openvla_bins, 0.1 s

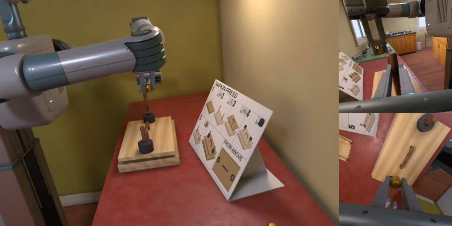R -91 -107 1142, 7 86 51, -93 24 -27, 29. L -123 -111 1253, -13 48 -87, -98 8 19, 16. Base. Camera 565, -14 -92 -36

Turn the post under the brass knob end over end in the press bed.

128 128 128 128 128 128 0 128 128 128 128 128 128 2 128 128 128
